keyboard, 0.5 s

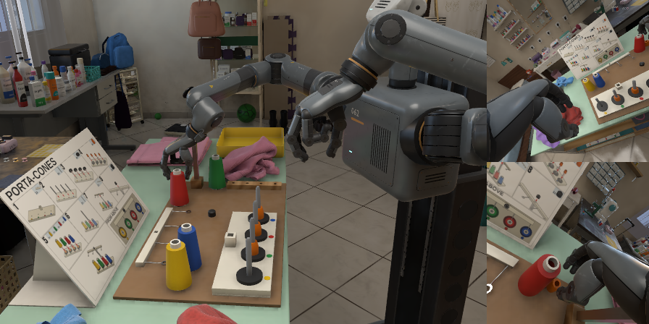R -217 540 1254, -1 100 1, -98 -1 22, 38, tips 17 20 123, 26 74 125, 6 74 124, -13 40 67. L 124 282 750, 0 100 0, 100 0 8, 34, tips 17 -21 124, 26 -72 124, 6 -73 125, -13 -40 66. Camera 623, -1 37 93, 100 3 0

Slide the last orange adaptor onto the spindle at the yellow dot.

R> f22
